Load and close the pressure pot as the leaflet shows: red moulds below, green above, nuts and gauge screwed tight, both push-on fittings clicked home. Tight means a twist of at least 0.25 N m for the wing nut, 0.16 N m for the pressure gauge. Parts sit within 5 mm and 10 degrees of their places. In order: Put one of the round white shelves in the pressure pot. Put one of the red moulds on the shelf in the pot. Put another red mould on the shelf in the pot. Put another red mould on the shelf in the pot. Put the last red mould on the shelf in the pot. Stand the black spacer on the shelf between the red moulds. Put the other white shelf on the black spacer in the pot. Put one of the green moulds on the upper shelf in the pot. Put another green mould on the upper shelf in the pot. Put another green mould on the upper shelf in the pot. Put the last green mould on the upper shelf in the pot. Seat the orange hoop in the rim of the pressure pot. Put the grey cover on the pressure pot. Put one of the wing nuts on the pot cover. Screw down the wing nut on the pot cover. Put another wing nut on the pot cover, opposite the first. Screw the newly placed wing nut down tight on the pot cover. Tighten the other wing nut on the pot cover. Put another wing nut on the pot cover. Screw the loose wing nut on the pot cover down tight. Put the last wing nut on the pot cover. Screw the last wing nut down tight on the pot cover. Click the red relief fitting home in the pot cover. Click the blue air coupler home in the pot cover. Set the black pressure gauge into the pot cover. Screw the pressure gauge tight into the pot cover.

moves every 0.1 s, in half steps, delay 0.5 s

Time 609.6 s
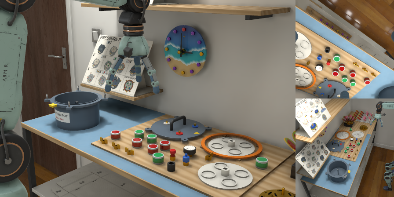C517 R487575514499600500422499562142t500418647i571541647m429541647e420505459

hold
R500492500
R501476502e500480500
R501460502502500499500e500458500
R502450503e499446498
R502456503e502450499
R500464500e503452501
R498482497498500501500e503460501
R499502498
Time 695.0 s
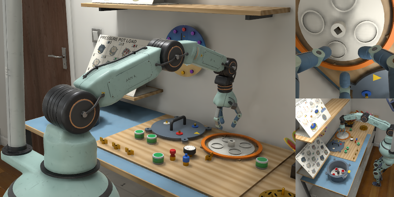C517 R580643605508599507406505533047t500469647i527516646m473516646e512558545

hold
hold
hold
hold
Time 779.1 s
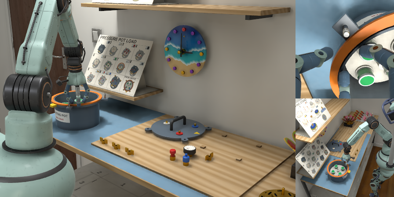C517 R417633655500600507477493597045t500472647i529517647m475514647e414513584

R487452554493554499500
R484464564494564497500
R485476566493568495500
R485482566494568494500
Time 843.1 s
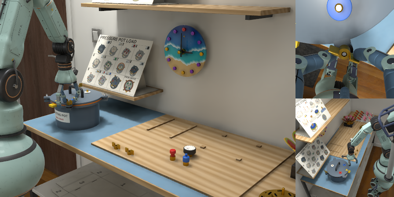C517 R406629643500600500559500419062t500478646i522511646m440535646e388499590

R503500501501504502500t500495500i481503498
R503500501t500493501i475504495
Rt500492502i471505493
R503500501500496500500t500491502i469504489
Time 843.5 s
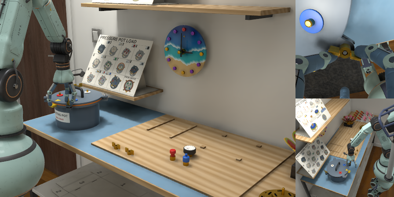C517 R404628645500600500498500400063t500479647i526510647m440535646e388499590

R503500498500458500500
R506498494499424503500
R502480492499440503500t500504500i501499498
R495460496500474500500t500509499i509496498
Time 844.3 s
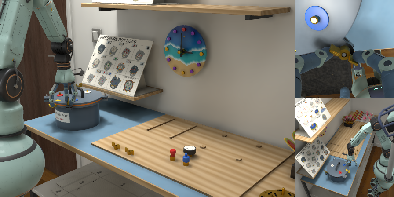C517 R406628644500600500527500404063t500471648i514514647m440535646e388499590

R498480540500428500500i494503501
R498484540500428500500
R499488539500430500500
R499494539500428500500
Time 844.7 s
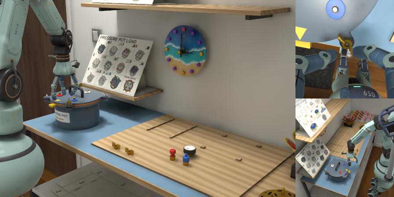C517 R405618645500600500554500416063t500478647i526508645m440535646e386496584

R499496539500428500500
R498496538500428500500
R497496536500428500500
R497498536500430500500
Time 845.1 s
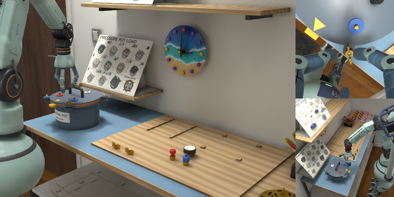C517 R405613653500600500589500455061t500477647i521511646m440535646e385498587

R497500536500430500500
R499502535500430500500
R499500535502428499500
R498500533500428500500
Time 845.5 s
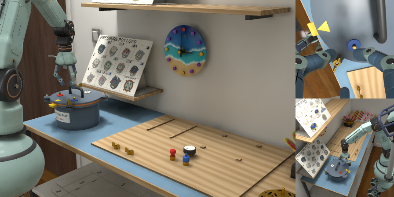C517 R405612662500600499600500508061t500477647i520511646m440535646e386500592

R498500533500428500500
R498502533500428500500
R499502535500428500500
R499502535500428500500
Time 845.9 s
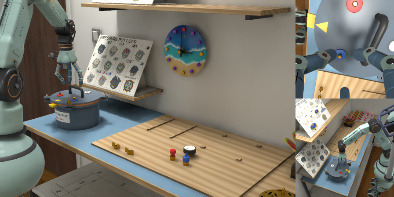C517 R404611670500600499581500558061t500477647i520511646m440535646e387503598

R498502533500428500500
R498502533500428500500
R498504533500428500500
R499504535500428500500
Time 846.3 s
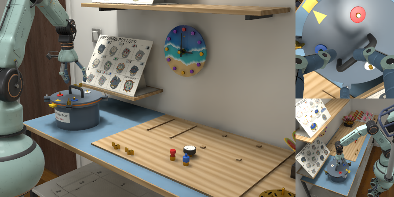C517 R404611677500600500540500592061t500477647i520511646m440535646e387506603

R499502535502428499500
R498502533502428499500
R498504533500428500500
R497504536500428500500
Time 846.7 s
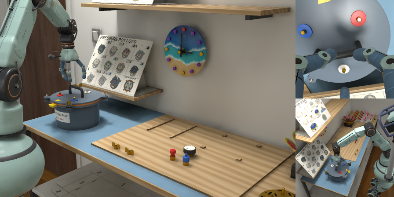C517 R403612685500600500487500599061t500477647i520511646m440535646e387510608

R497506536500430500500
R498506538500428500500
R500504537500428500500
R498506538502430499500
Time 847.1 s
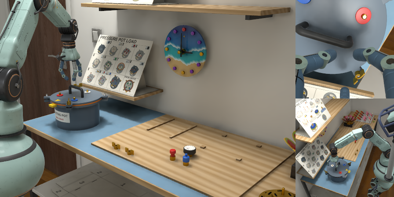C517 R403613692500600500437500578061t500477647i520511646m440535646e388515613

R499508539502428499500
R498510540500428500500
R499512542499428498500
R499514542500430500500
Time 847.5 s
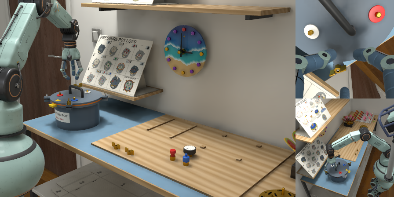C517 R403614700500600500406500534061t500477647i520511646m440535646e388521620

R498520540500432500500
R498524538502438499500
R498522524502452499500
R500518512500472500500
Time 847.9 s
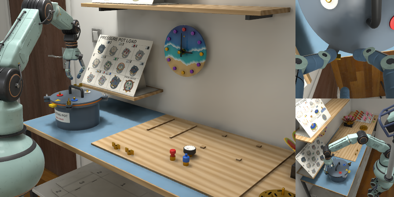C517 R402615709499600500402499480061t500477647i520511646m440535646e388528626

R502510503500486500500
hold
hold
hold
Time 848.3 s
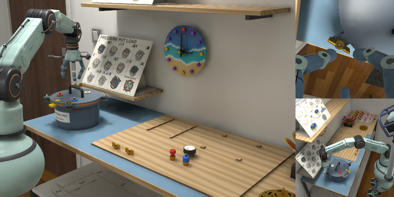C517 R402619717500600500424500435061t500477647i520511646m440535646e388540633

R497508499500502500500
R496516500
R497522502500502500500
R498526501
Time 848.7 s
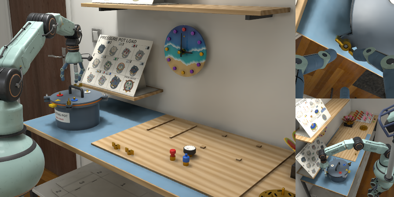C517 R402622719500600500434500425061t500477647i520511646m440535646e388542634

R500526500
R500520500502508499500
R503512505502542499500
R505504509500580500500
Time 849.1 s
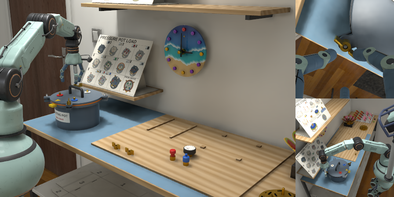C517 R402624719500600500433500426061t500477647i520511646m440535646e388543635

R506502510500598500500i499500500
R506500510500604500500i496500500
R509502508501602502500i491501499
R511502507503604501500i486503498
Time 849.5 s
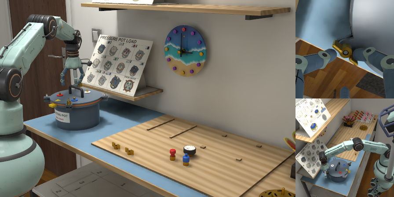C517 R402629719500600500428500431061t500477647i520511646m440535646e388544635

R512502505502602499500t500499500i482504496
R511502503500604500500t500498500i479505494
R513502502500604500500i477505492
R513502499502604499500t500497500i477506490
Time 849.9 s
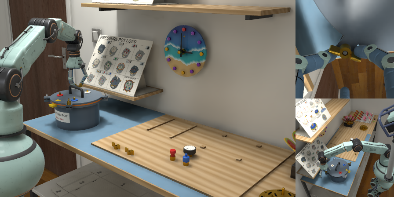C517 R403629721500600500400500496064t500478647i525510648m440535646e388548637

R512500498502604499500
R511500496503604501500
R510500494503606501500t500500501i500501500
R509500492502598499500t500500502
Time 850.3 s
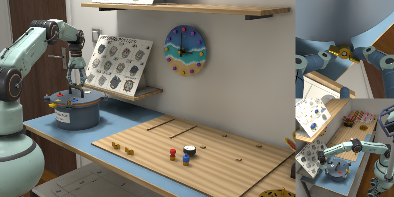C517 R406629721500600499425501566061t500477646i521511647m440535646e390550637

R504500495502564499500t500499503i496501500
Rt500497504i484505499
Rt500494503i474508496
Rt500491502
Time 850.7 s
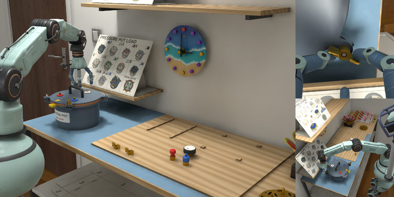C517 R408629720500600500492500600061t500477646i521511646m440535646e391549637

R491504505499498498500t500494498i489504497m506497500
R491504508499472498500m511494501
R490504510499444498500m511494500
R491502508499430498500t500496501i493505499m511494500
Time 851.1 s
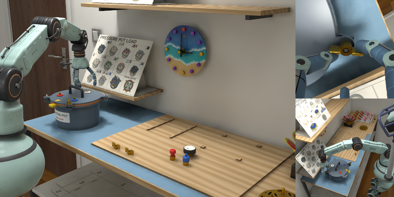C517 R410629718500600500528500596066t500480648i533508649m440535646e392546636

R492496507500432500500i497503500m510494500
R498480504500458500500m510494500
R497460499m510494500
R488436486500502500500m510494500
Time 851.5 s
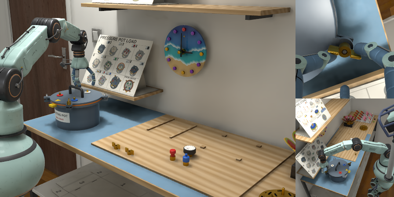C517 R409629720500600500512500599060t500477646i527509647m447531647e392547636

R472426470500508500500m510494500
R452442447500512500500m510494500
R435468431500514500500m510494500
R431490422500514500500t500507498i492496497m508496498
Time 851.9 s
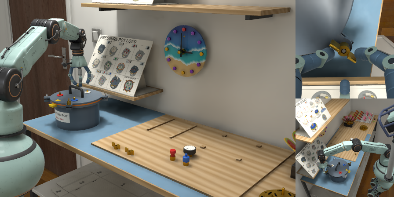C517 R407626721500600500473500596051t500474647i522513647m458524647e391549637

R430502418498516501500t500520491i476486486m523487489
R444510410498516501500t500502499i498499499m503498499
R465514405498516501500t500493502i508505503m499500502
R492514401498518501500
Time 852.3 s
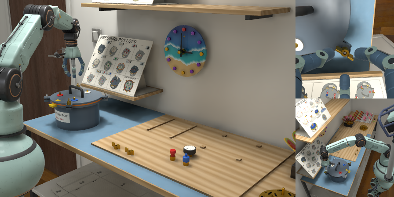C517 R400613713500600500479500598042t500474647i522513647m470518647e387534630

R515514397498518501500
R536512401498518501500
R551510407498520501500
R561510413498520501500
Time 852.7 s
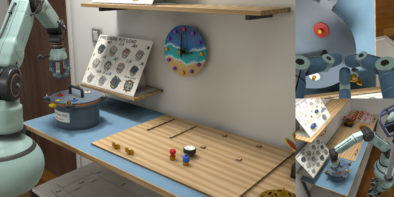C517 R387614694501600501490499600016t500484643i510506641m484510642e381516616

R566508417498518501500
R570508421497520499500
R574508424497520499500
R575506425499520498500
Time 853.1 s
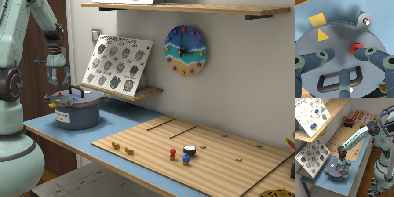C517 R391617672500600501505499600035t500474646i522513646m478513646e382505602

R578506426499520498500
R578506426499520498500
R579506428499520498500
R579506428499520498500
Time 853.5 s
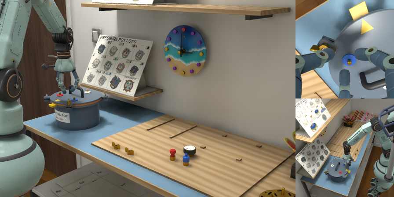C517 R406619654500600500520500598035t500474646i522513646m478513646e386500591

R579508428497518499500
R579508428497518499500
R577508429499518498500
R577516429499518498500
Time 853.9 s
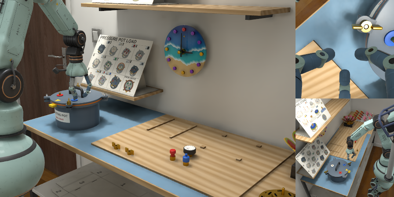C517 R422620638500600500534500594035t500474646i522513646m478513646e391497583

R577524429499518498500
R573538434499518498500
R568552441500516500500
R556570450498514501500
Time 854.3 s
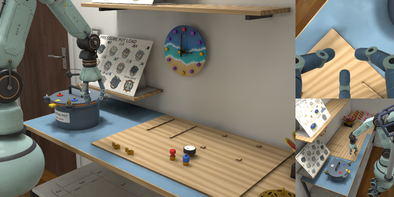C517 R439622622500600500547500588035t500474646i522513646m478513646e396497579

R546584460497514499500
R531588473499512498500
R519584485501510497500
R508564493501508497500
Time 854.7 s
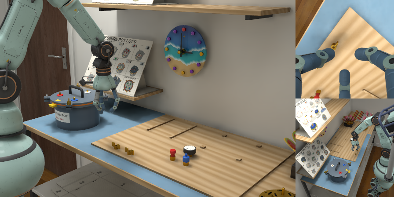C517 R455628607500600500559500581035t500474646i522513646m478513646e404499576

R502538499499506498500
R500518500
hold
hold
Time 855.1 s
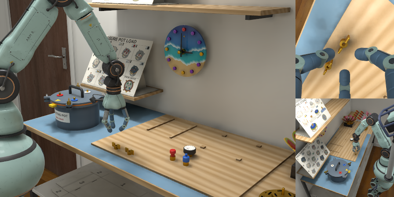C517 R464646599499600500566501575036t500474646i522513646m478513646e420508579

hold
R498514501
R499528503500498500500
R501536502
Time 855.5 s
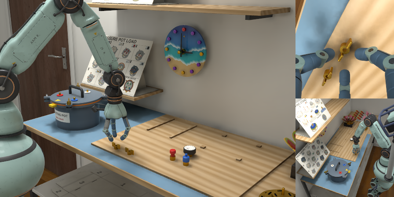C517 R465654599500600500569500572036t500474646i522513646m478513646e426514582

R501538502
R500532500502500499500
R500522500
R500510500
hold
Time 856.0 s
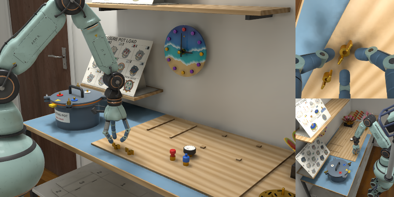C517 R465656599500600500569500573036t500474646i522513646m478513646e428516583

hold
Rt500504500i496498500m503498500
R500500500
Rt500504500i496498500m503498500
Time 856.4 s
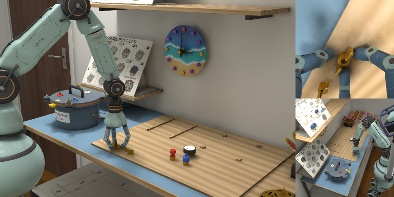C517 R465663599500600500568500573036t500474646i522513646m478513646e432520585

R500502500t500504500i496498500m503498500
Rt500504500i496498500m503498500
Rt500504500i496498500m503498500
Rt500504500i496497500m504498500
Rt500504500i496497500
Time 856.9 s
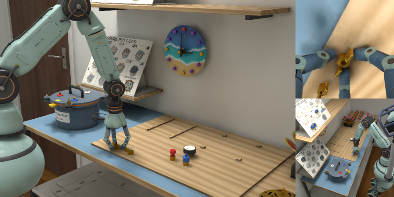C517 R465663599500600500568500573031t500477646i520512646m480512646e432521585

Rt500499500i496497500m504498500
Rt500499500i500499500m504498500
Ri501500500m504497500
Rm504497500
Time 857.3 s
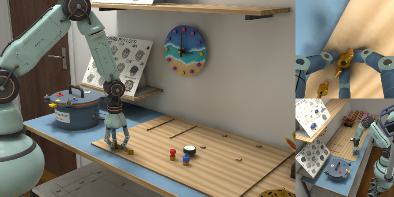C517 R465664599500600500568500573022t500481646i516510646m483510646e432521585

Rt500503499i496498498m503498498
Rt500510496i487493494m510494494
Rt500515493i480489488m516490489
Rt500516492i480488487m518490488
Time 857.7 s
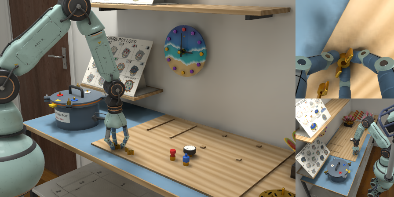C517 R465663599500600500568500573018t500482647i513508647m486508647e432521585

hold
hold
Ri482487488
Rt500510495i488490492m512495493
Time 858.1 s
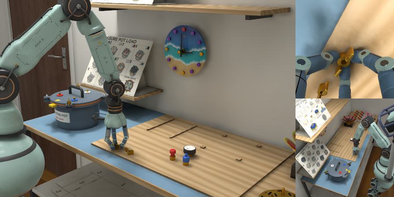C517 R465664599500600500568500573015t500482646i513508646m488507646e432521585

hold
hold
R500480500500496500500m512495494
R498456501500490500500
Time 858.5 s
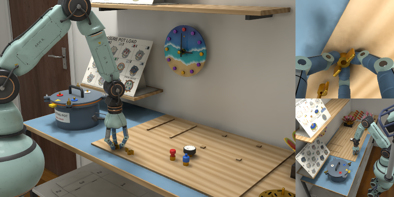C517 R465664599500600500568500573013t500483646i511508646m489506645e432521585

R493426504500474500500
R487404510498456501500t500512495i487489492m513495493
R476396518498442501500t500513494i485488490m515493492
R466402529498436501500t500515493i483487489m517492490
